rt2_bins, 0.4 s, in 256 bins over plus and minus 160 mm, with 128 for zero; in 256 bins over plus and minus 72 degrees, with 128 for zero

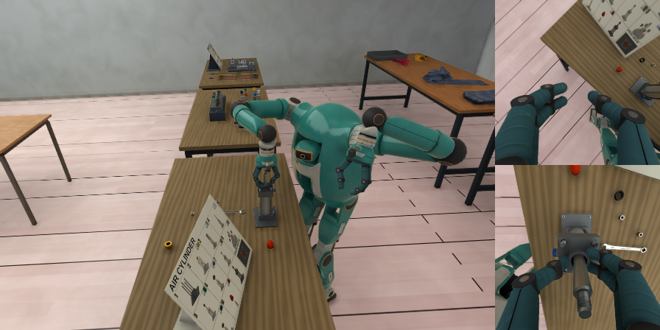R 407 58 185, 3 -1 -100, 89 -45 3, 21, tips 0 -19 144, 12 20 146, -12 18 146. L 331 421 339, 42 8 -91, 16 -99 -2, 30, tips 0 24 146, 12 -23 147, -12 -23 147. Base. Camera 1052 973 940, -45 -74 -51, -84 54 -3

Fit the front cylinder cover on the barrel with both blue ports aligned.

0 128 128 123 128 128 128 243 128 128 128 128 128 128 128 128 128 128 128 128 128 128 128 194 128 128 128 128 128 128 128 128 128 128 128 128
